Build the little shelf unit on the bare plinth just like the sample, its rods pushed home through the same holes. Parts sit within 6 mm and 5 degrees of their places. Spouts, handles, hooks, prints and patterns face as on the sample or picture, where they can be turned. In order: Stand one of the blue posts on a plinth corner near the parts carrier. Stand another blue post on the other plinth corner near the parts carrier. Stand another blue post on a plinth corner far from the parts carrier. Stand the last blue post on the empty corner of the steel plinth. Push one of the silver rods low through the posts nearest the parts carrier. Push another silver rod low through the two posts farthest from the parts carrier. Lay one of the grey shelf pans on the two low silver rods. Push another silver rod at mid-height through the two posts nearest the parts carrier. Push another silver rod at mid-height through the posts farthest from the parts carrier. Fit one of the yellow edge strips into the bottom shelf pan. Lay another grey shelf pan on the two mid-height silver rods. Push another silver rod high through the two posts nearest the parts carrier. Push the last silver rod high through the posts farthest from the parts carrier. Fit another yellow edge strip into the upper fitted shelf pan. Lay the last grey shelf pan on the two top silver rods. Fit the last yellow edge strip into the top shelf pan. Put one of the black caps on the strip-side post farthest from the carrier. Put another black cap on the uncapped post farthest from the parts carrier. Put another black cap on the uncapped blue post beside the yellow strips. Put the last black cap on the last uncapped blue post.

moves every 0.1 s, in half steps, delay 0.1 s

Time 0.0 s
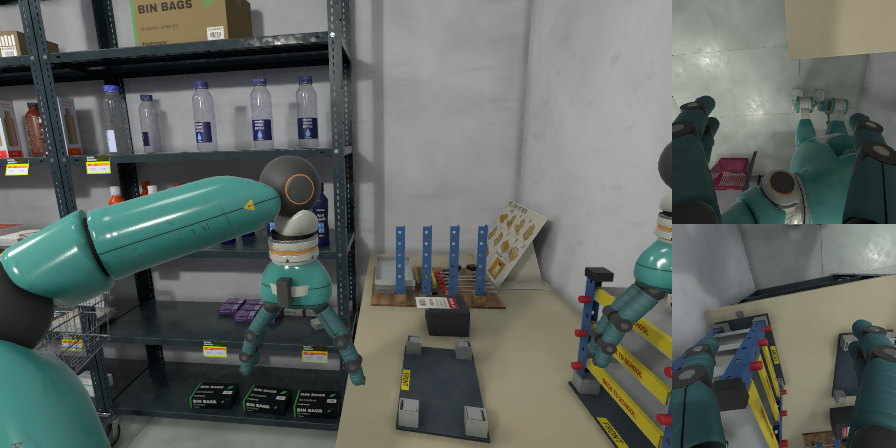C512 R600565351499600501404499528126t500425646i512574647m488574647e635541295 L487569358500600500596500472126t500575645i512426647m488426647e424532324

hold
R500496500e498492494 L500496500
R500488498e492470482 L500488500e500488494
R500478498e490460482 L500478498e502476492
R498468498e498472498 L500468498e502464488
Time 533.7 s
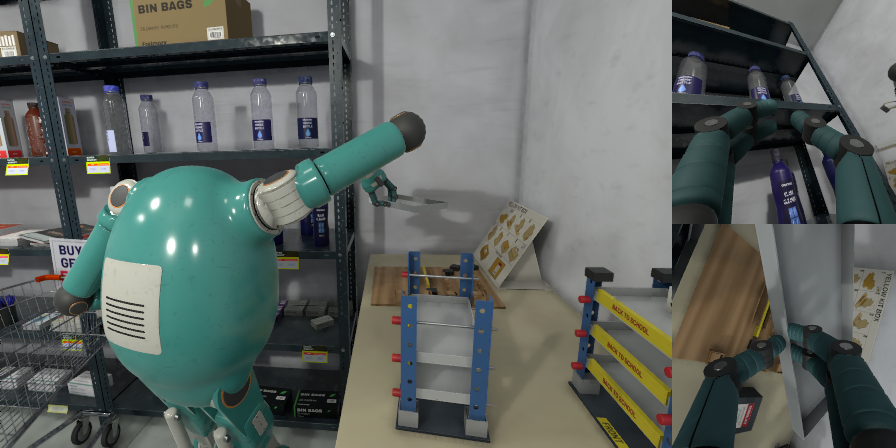C512 R545550571552574543571435527000t500493644i512508647m488508647e543493477 L393553566545417533584527453013t500515645i512485646m488485646e316598493

B499500499
B497501494
R500496498 B493502483
B488504470
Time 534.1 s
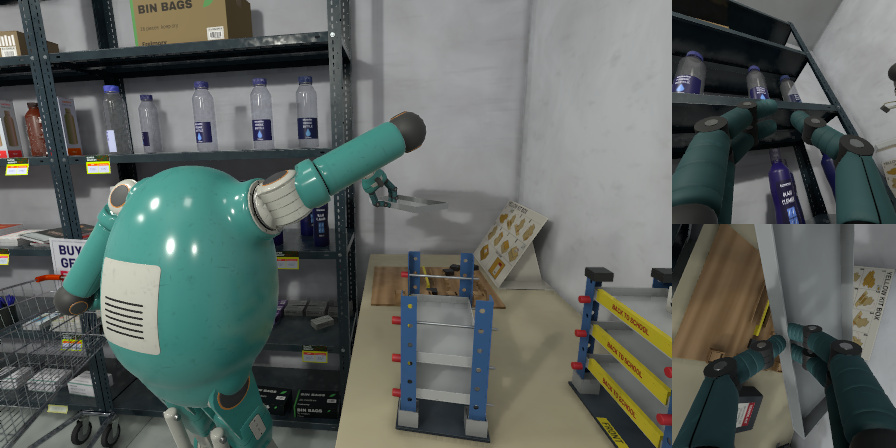C512 R546550569552574542571435526000t500493644i512508647m488508647e543493476 L394553566546417533583527452013t500515645i512485646m488485646e315598493

B483505458
B479507448
B475508440
R496498500502500498500 B473510433
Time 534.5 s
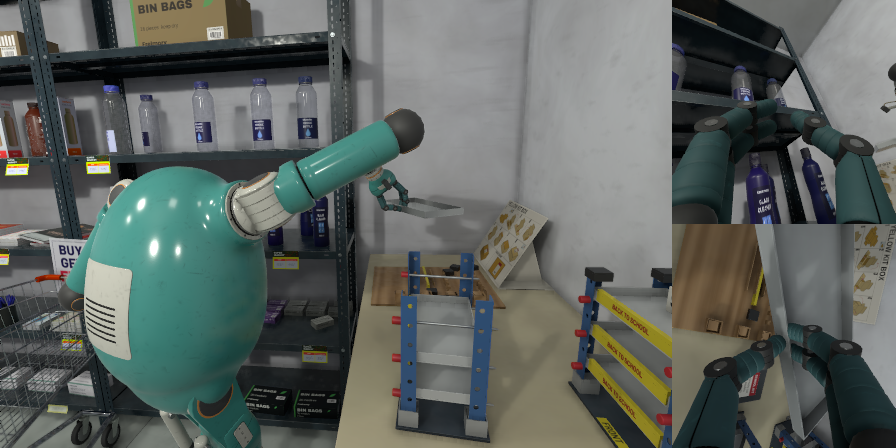C512 R552550540558574533575435515000t500493644i512508647m488508647e534493448 L402553562550417525575527439013t500515645i512485646m488485646e312598503

B471511427
R498496500t500518491i500474484m500476485 B469511423
B469511422
B470511424
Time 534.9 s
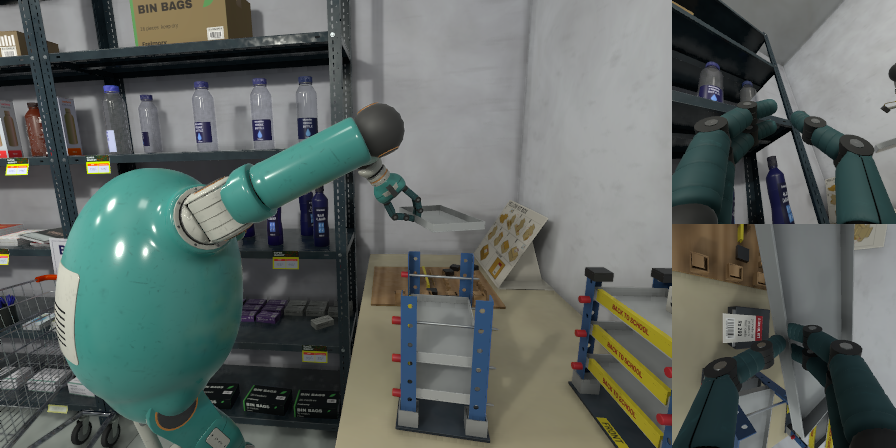C512 R553550504564574521576435499000t500493644i512508647m488508647e520493421 L410553555554417515561527426013t500515645i512485646m488485646e311598513

B471510427
B473509433
B475509440
B478508447
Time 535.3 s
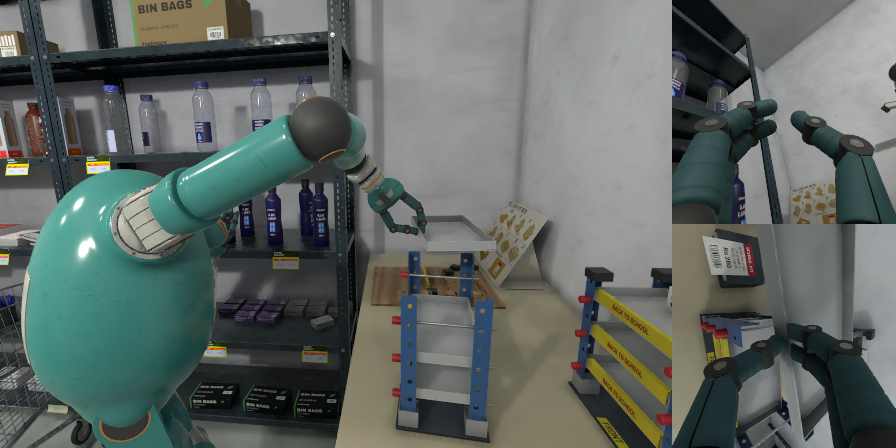C512 R545550461567574506574435481000t500493644i512508647m488508647e490493386 L418553545556417502542527413013t500515645i512485646m488485646e312598529

B483506457
B488504469
B493502481
hold
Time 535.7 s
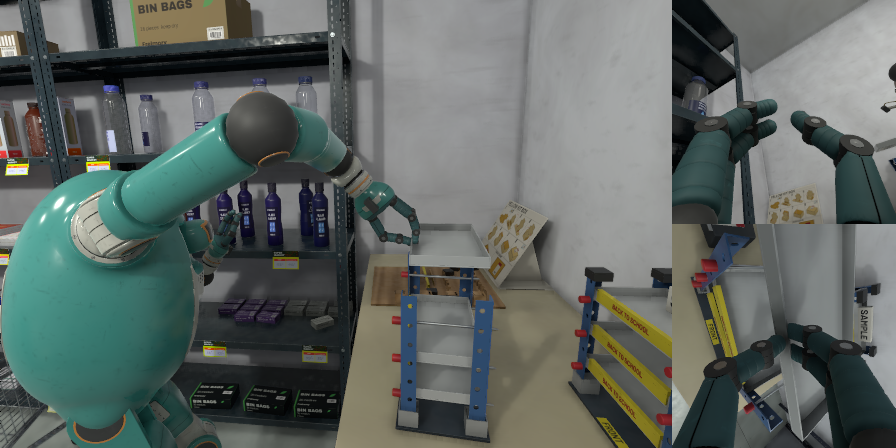C512 R539550444567574499571435474000t500493644i512508647m488508647e476493374 L420553540556417496533527409013t500515645i512485646m488485646e314598535

hold
R500500500 B500500500
R500508496498494494500
R500518494498488490500
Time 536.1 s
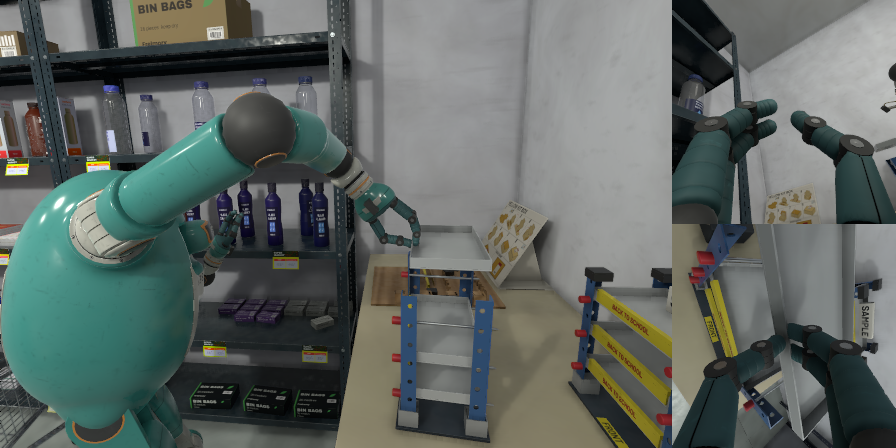C512 R539551444568573500571434475000t500493644i512508647m488507647e476494374 L421553540556417496533527409013t500515645i512485646m488485646e314598535

R502524494498492492500
R502526496
R500516500
hold
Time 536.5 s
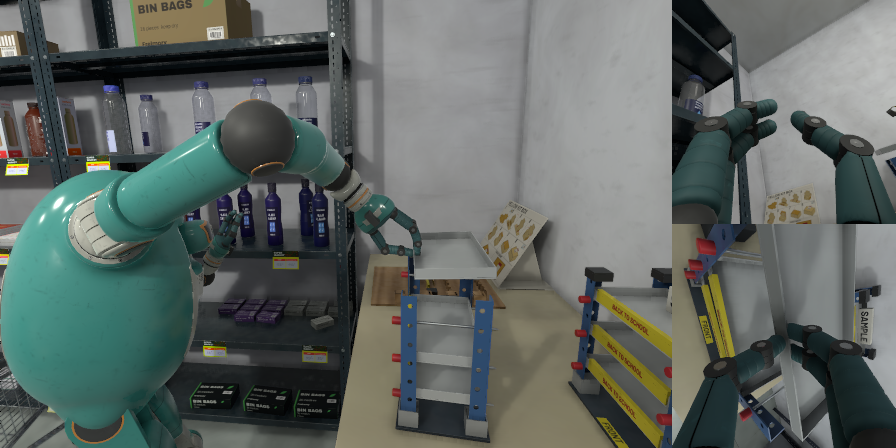C512 R539556443570572502570432478000t500493644i512508647m488508647e476496372 L421553540556417496533527409013t500515645i512485646m488485646e314598535

hold
R498496500
hold
hold
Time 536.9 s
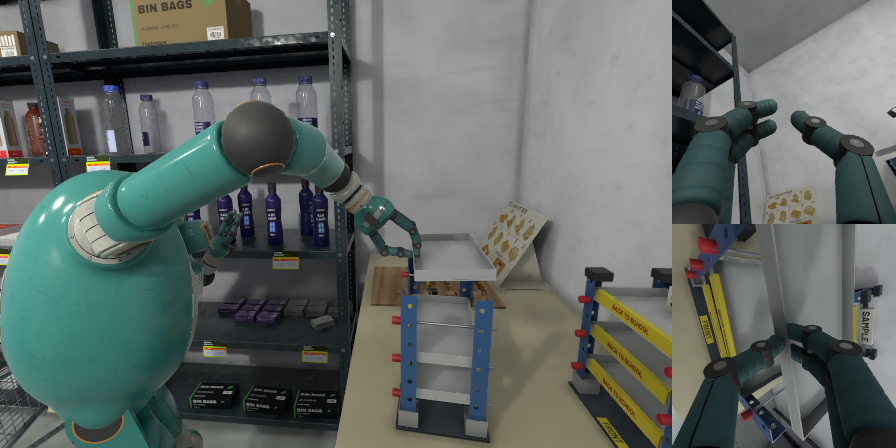C512 R539556443570572502570432478000t500493644i512508647m488508647e476496372 L421553540556417496533527409013t500515645i512485646m488485646e314598535

hold
R500494502
Rt500517492m500475485
hold
hold
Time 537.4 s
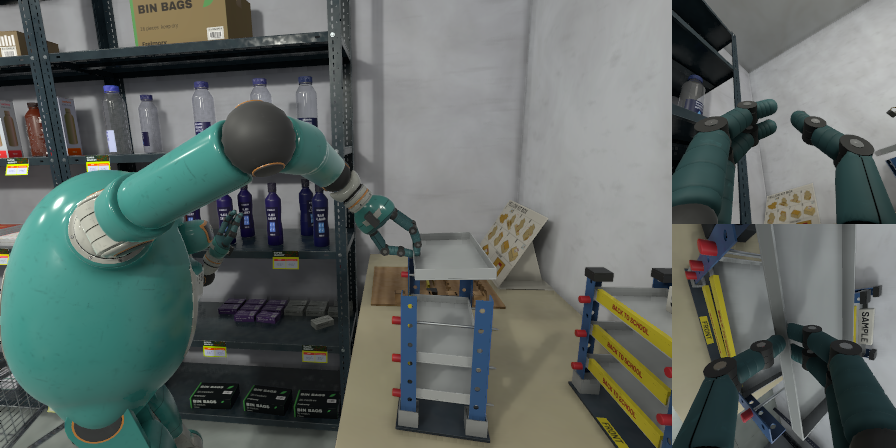C512 R539555443570572502570432478000t500493644i512508647m488507647e476496373 L421553540556417496533527409013t500515645i512485646m488485646e314598535

R494500492500502500500
R488502486500506502500
R486504484500508504500
R488506486500506504500
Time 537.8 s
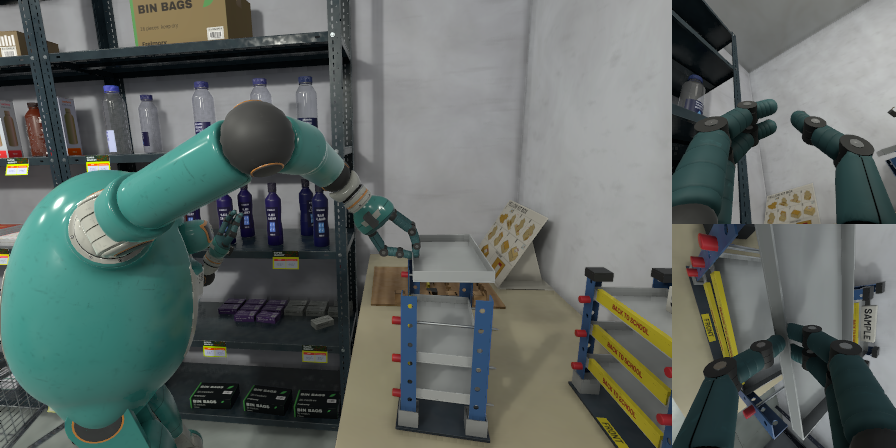C512 R538556441568573500571434476000t500493644i512508647m488507647e476496371 L421553540556417496533527409013t500515645i512485646m488485646e314598535

R492510490500504502500
R496510494
R498504496
hold
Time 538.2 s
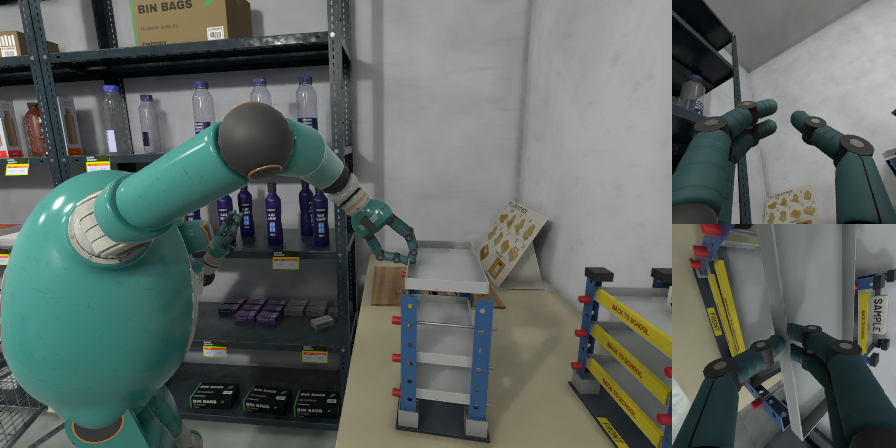C512 R537559439566575498572436474000t500493644i512508647m488507647e476497371 L421553540556417496533527409013t500515645i512485646m488485646e314598535

R498498500
hold
hold
hold
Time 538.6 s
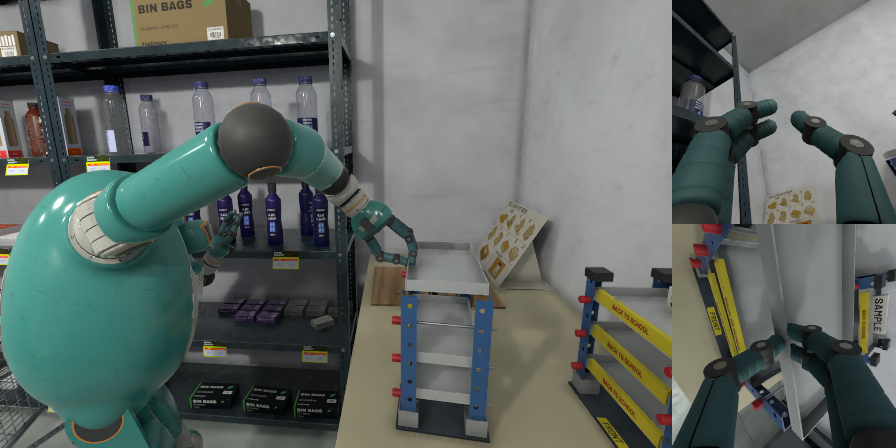C512 R536559439566575498572436474000t500493644i512508647m488507647e476497370 L421553540556417496533527409013t500515645i512485646m488485646e314598535

R498502500
R498510500
R500514500i500474483m500475484
R500514500
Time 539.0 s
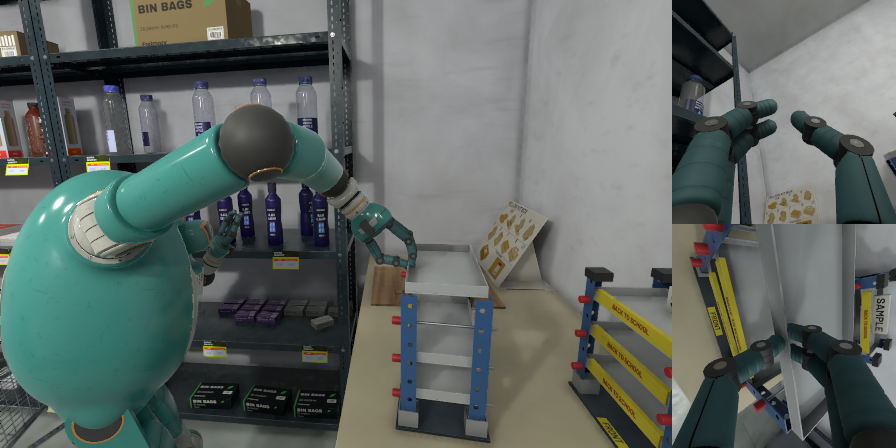C512 R536561439566575498572436474000t500493644i512508647m488507647e476498371 L421553540556417496533527409013t500515645i512485646m488485646e314598535

R500512500
R498510500
R498504500
hold
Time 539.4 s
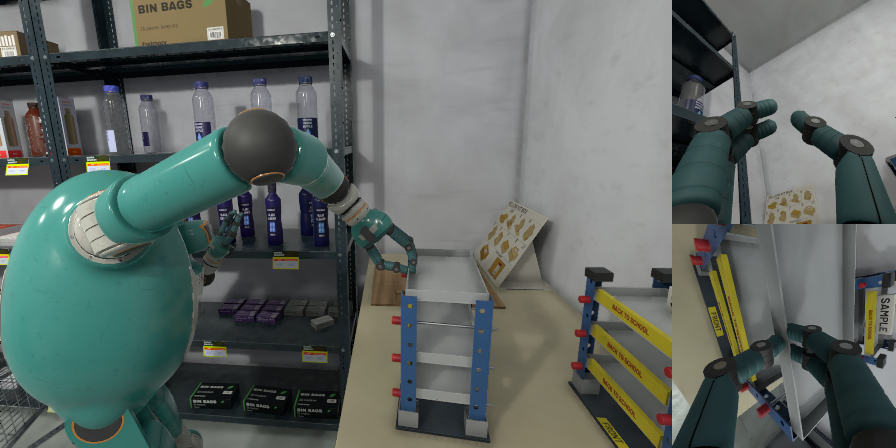C512 R536564439566575498572436474000t500493644i512508647m488507647e477499371 L421553540556417496533527409013t500515645i512485646m488485646e314598535

hold
R498516500e502500506
R498534500
R498542500
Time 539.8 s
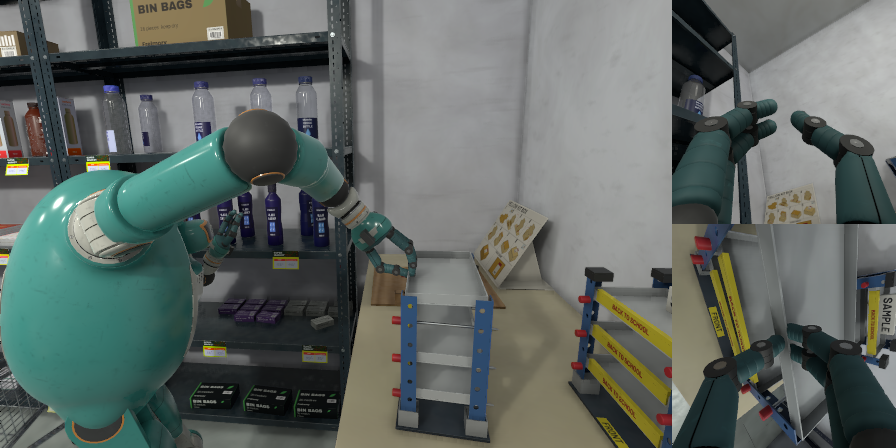C512 R536567439566575498572436474000t500493644i512507647m488507647e477499372 L421553540556417496533527409013t500515645i512485646m488485646e314598535

R500538500
R500528498
R498516498
R498508500
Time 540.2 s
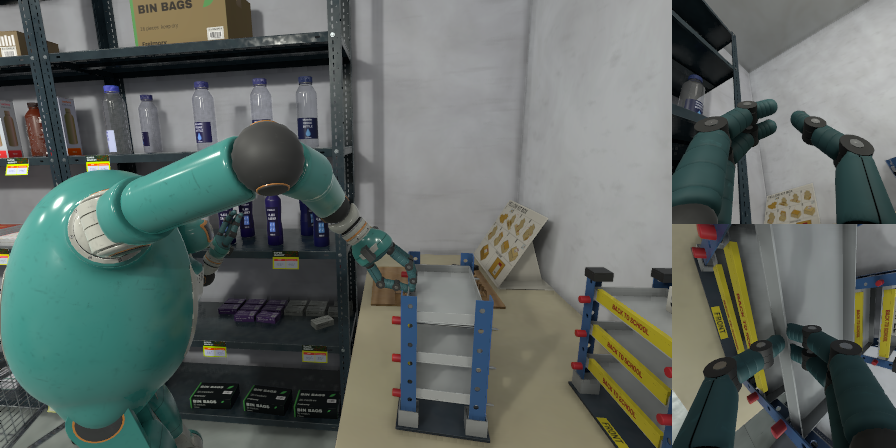C512 R536574439566575498572436474000t500493644i512508647m488507647e479503372 L421553540556417496533527409013t500515645i512485646m488485646e314598535

hold
hold
hold
hold
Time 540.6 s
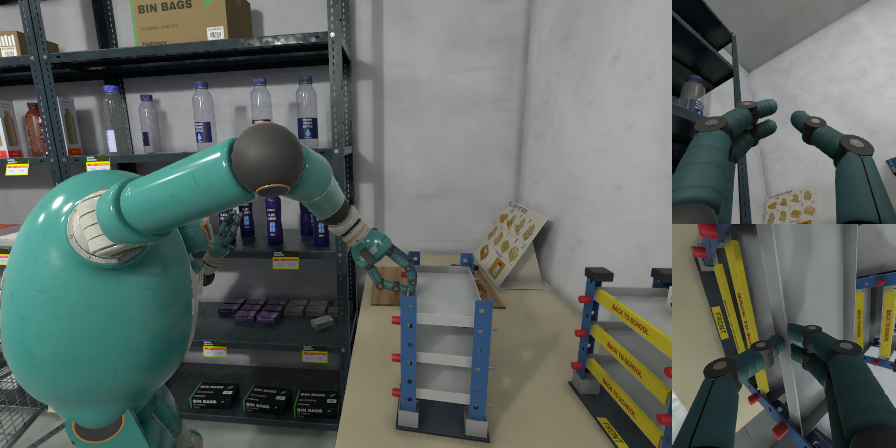C512 R536574439566575498572436474000t500493644i512508647m488507647e479503372 L421553540556417496533527409013t500515645i512485646m488485646e314598535

R500504500500500500500t500513495i500479488m500480489
Rt500504499i500492497m500493497
Rt500499500i500501500m500501500
Rt500498500i500502500m500502500
Rt500496500i500502499m500502499
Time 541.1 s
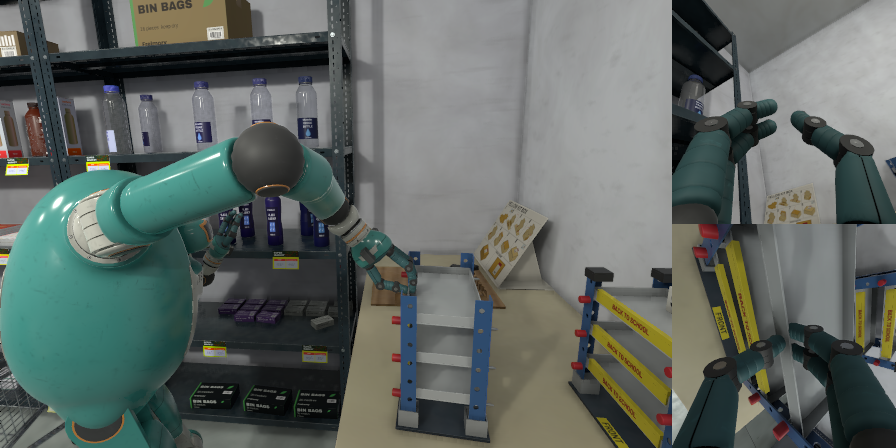C512 R536575439566575499572436474001t500493644i512511648m488510648e479503372 L421553540556417496533527409013t500515645i512485646m488485646e314598535

Rt500494500i500503499m500503499
Rt500489501i500507499m500507499
Rt500490501m500508499
Rt500495502i500504500m500505500
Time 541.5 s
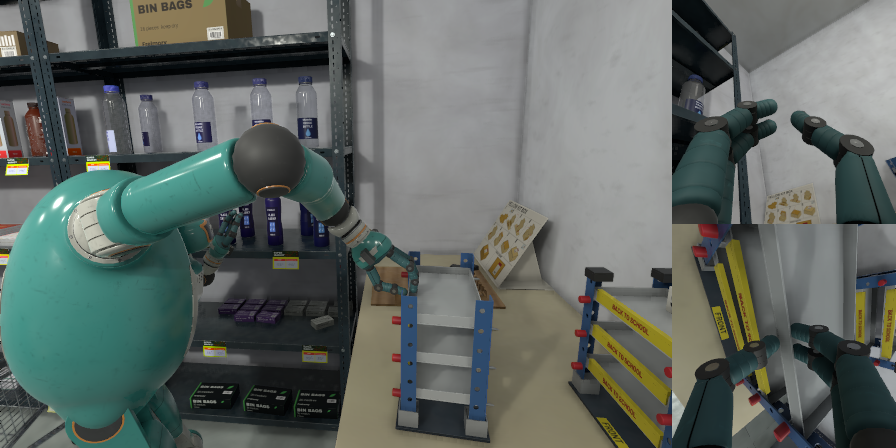C512 R536575439566575499572436474015t500483645i512516647m488516647e479503373 L421553540556417496533527409013t500515645i512485646m488485646e314598535

Rt500499501m500501500
hold
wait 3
R498496500
R494482500
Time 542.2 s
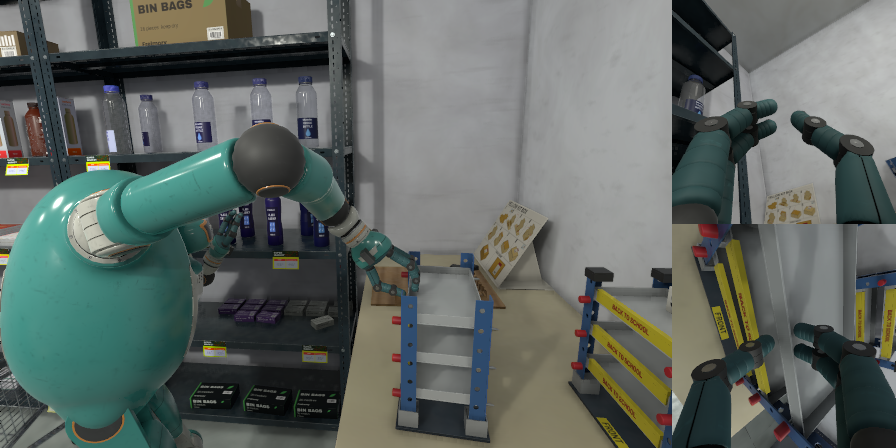C512 R536575439566575498572436474018t500482646i512517647m488517646e479503372 L421553540556417496533527409013t500515645i512485646m488485646e314598535

R490464502
R486444504
R484434502498498502500e482466488
R500432488496480506500e469470467
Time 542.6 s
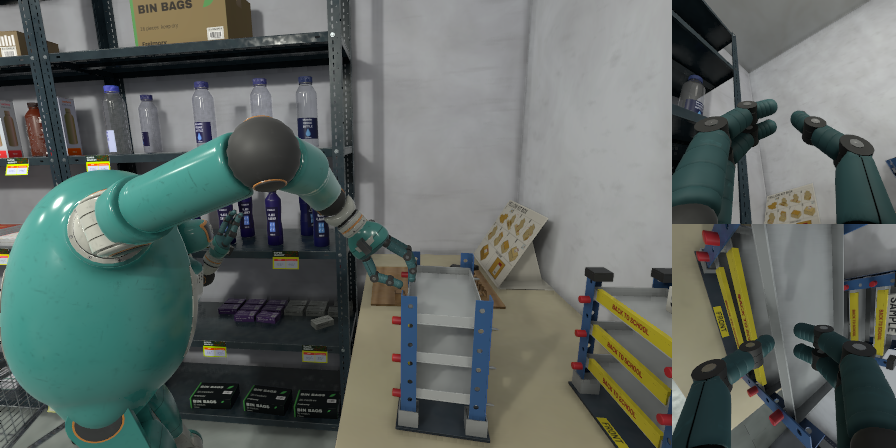C512 R534566439566575499572435474018t500482646i512517647m488517646e476498371 L421553540556417496533527409013t500515645i512485646m488485646e314598535

R519444472494462512500e461486443
R537460457494450514500e458496439
R545480453492446516500e469508451
R547482453492444514500
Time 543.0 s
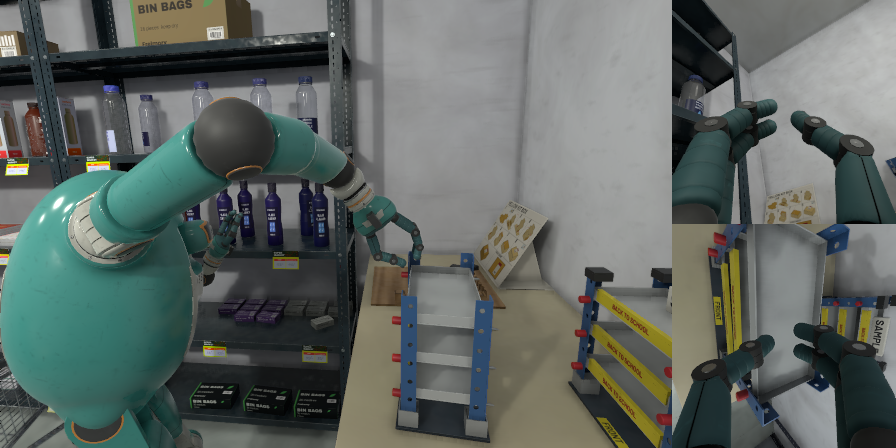C512 R539556433558581513581442499018t500482646i512517647m488517646e469497359 L421553540556417496533527409013t500515645i512485646m488485646e314598535

R547486455492444514500
R543490459492450512500
R535490467494458510500
R523494477496470506500
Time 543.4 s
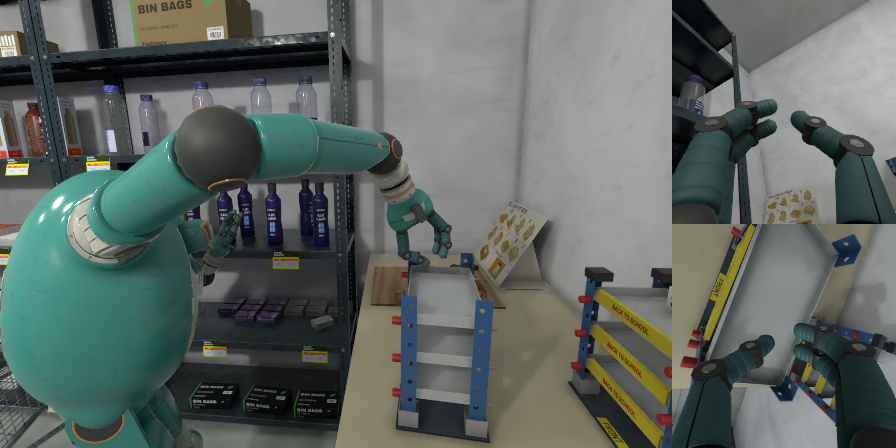C512 R548553424541587528581451533018t500482646i512517647m488517646e469500358 L421553540556417496533527409013t500515645i512485646m488485646e314598535

R510496492498486502500
R502500498498496500500
hold
hold
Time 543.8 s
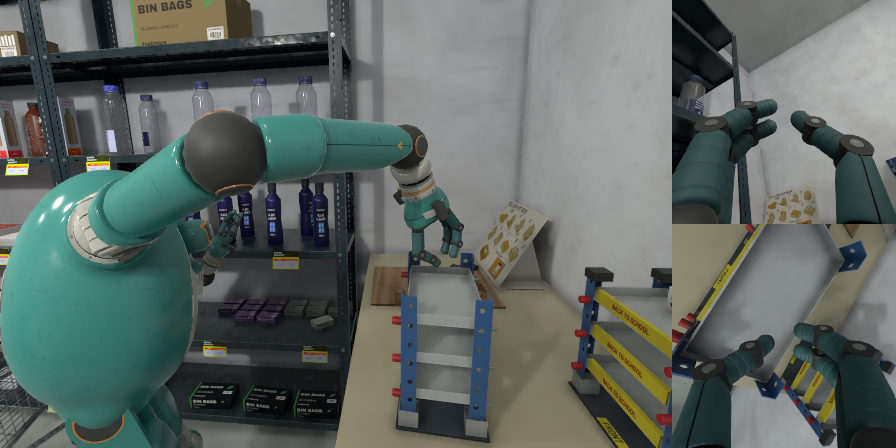C512 R550552422537588530578453542018t500482646i512517647m488517646e469500358 L421553540556417496533527409013t500515645i512485646m488485646e314598535

B501500503
B505499511
R500500502 B512499523
B518498536
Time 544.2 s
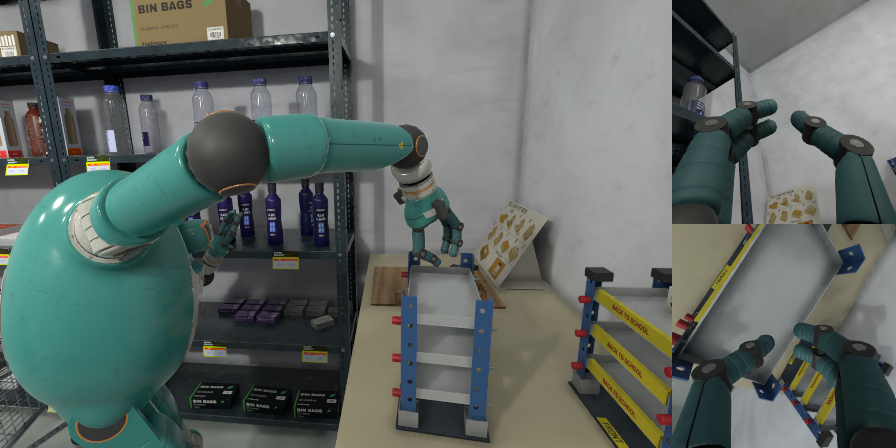C512 R552552426536588531577453543018t500482646i512517647m488517646e475500362 L420552541556417497535527410013t500515645i512485646m488485646e314598534

B524498547
B528498556
B532498563
B534498569
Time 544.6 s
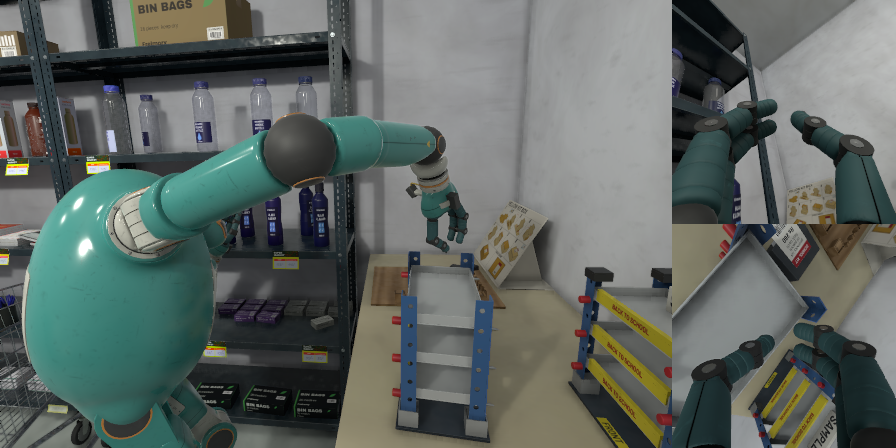C512 R565552457531588536569453555018t500482646i512517647m488517646e500500383 L417553550556417505548527416013t500515645i512485646m488485646e313598526

B536498574
B538497577
B539497577
B538498575
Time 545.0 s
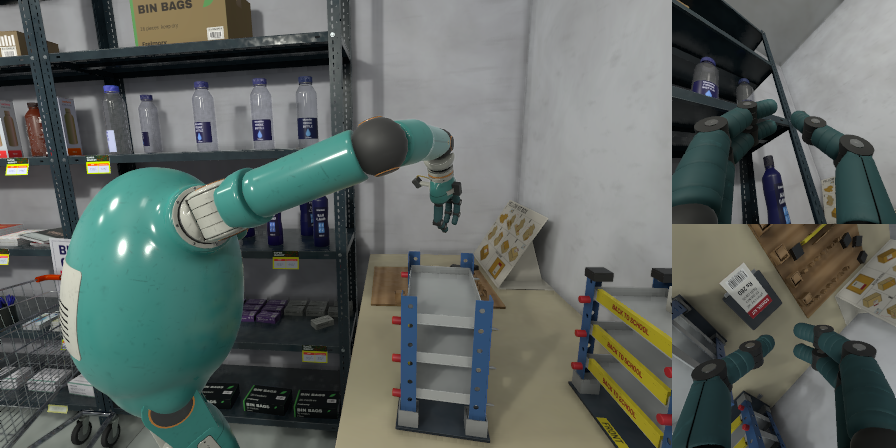C512 R575552504522588542555453569018t500482646i512517647m488517646e529500419 L410553562553417518565527429013t500515645i512485646m488485646e314598515

B535498571
B531498565
B528498558
B524498548
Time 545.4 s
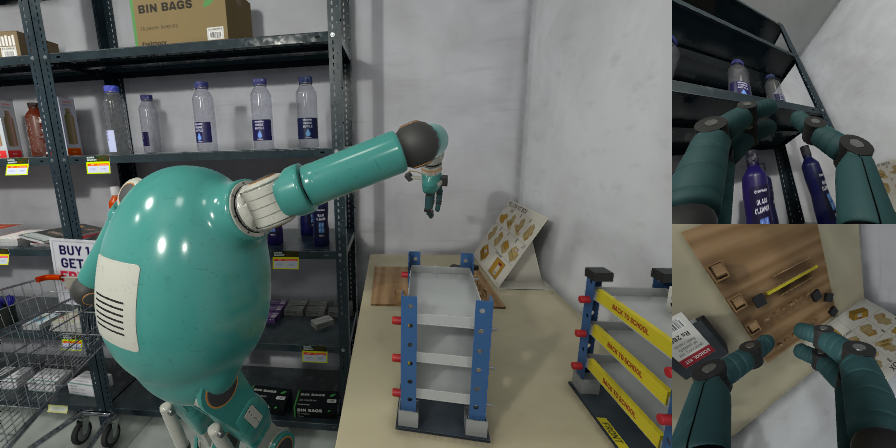C512 R574552549513588545540453579018t500482646i512517647m488517646e546500454 L401553572549417528578527444013t500515645i512485646m488485646e316598506

B519498538
B513499526
B507500514
hold
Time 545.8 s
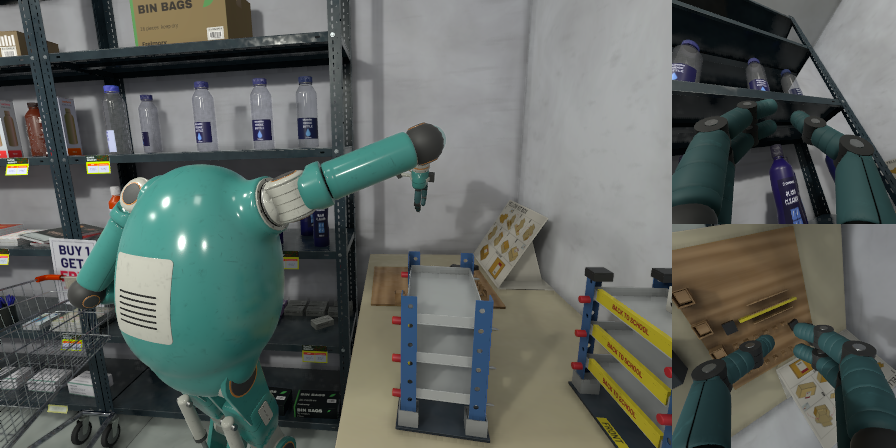C512 R571552572508588546532453583018t500482646i512517647m488517646e551500471 L396553576545417533584527453013t500515645i512485646m488485646e318598503

hold
hold
hold
hold
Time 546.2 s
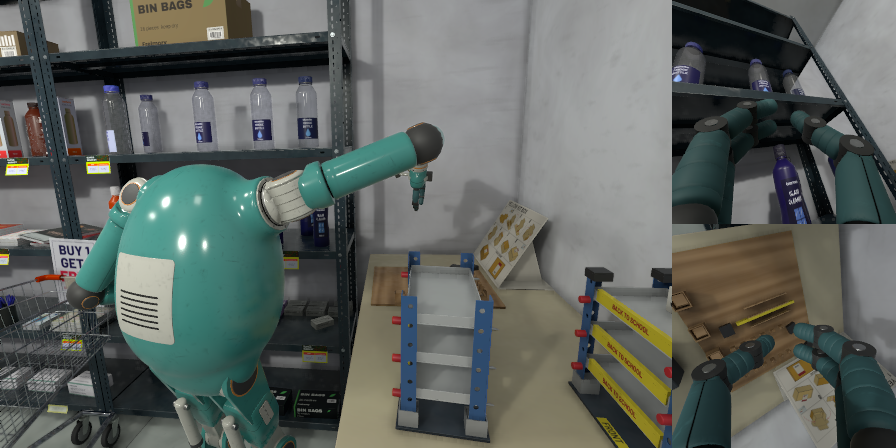C512 R570552571508588547531453583018t500482646i512517647m488517646e551500470 L396553576545417533584527453013t500515645i512485646m488485646e318598503

hold
hold
R502518500496486498500i500499500
R506542502492468494500t500505498i500496498m500497499
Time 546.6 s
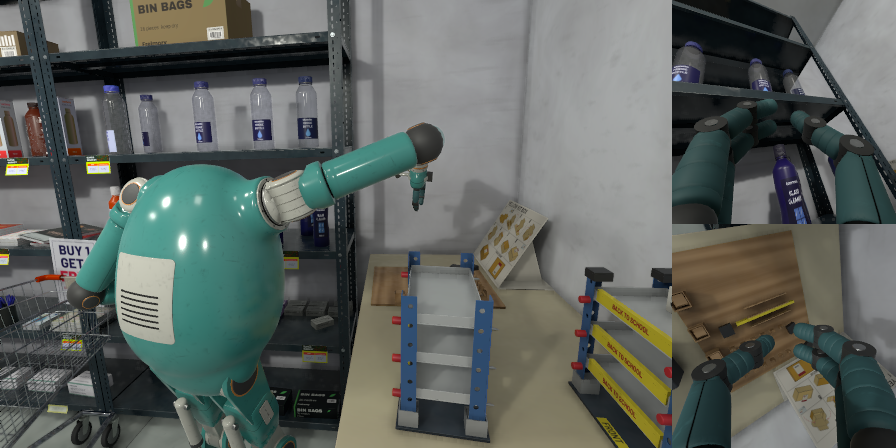C512 R570552572508588547530453583018t500482646i512517647m488517646e552501471 L396553576545417533584527453013t500515645i512485646m488485646e318598503

R512570504486446490500t500502500i500497500m500498500
R514588506480428489500t500505498i500496499m500496499
R514600506478418487500t500509497i500493498m500493498
R516604504480416485500t500501500i500499500m500499500e498550572
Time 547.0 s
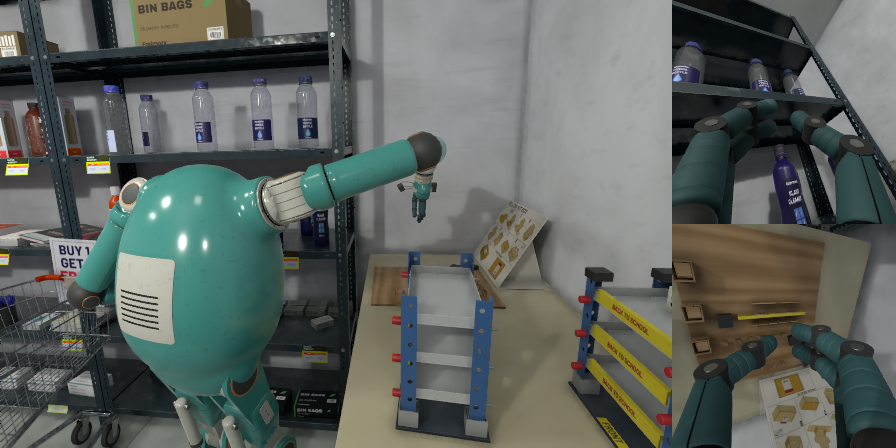C512 R572569572496593536488464592011t500486644i512514646m488514646e553509481 L396553576545417533584527453013t500515645i512485646m488485646e318598503

R518608500482414480500t500497502i500502501m500501501e494552568
R518606498485416478500e493554556
R520606491489418476500m500502501e495556542
R522604487493420474500e497554528
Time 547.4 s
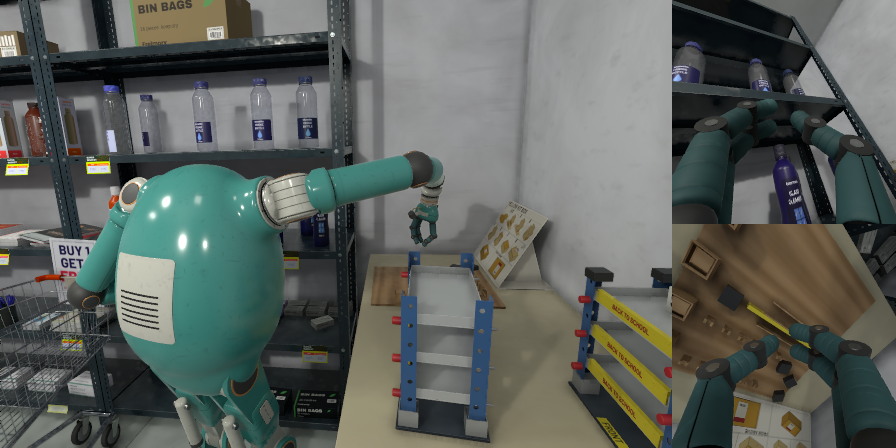C512 R576592572491598519431480570011t500485645i512514646m488514646e551521494 L396553576545417534584527453013t500515645i512485646m488485646e318598502

R524596487495424476500e496548518
R520596486495430478500e496548514
R516570490498446482500
R512540496500464486500
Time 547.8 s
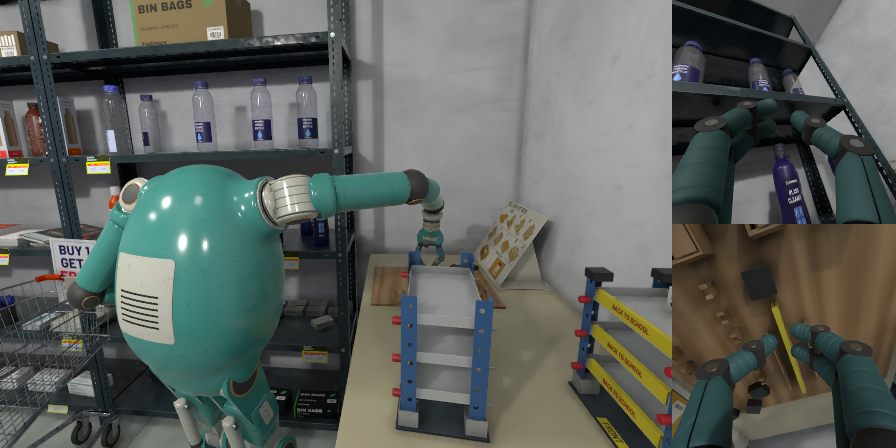C512 R581613569499599513403496524012t500485646i512515647m488514647e550531497 L396553576545417534584527453013t500515645i512485646m488485646e318598503

R504524498500482494500
R502508498500494498500
R502498500
hold
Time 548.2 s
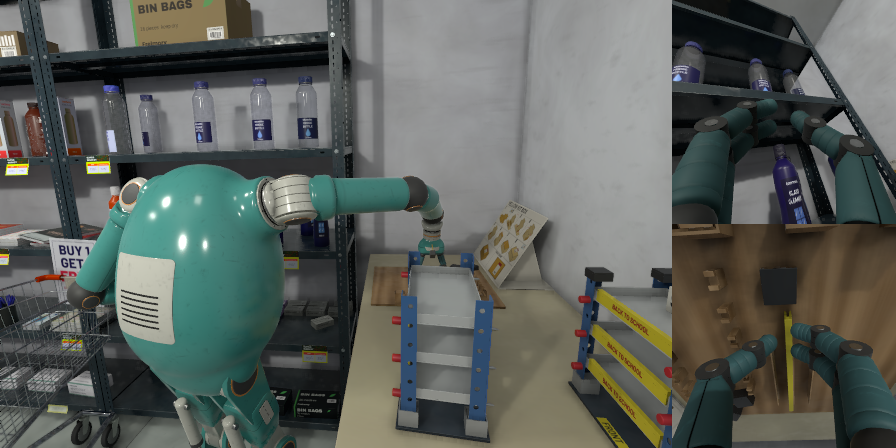C512 R582617568502599514401500512012t500485646i512515647m488514647e550533497 L396553576545417533584527453013t500515645i512485646m488485646e318598503

R498502500
R496512504
R494524506
R492528508
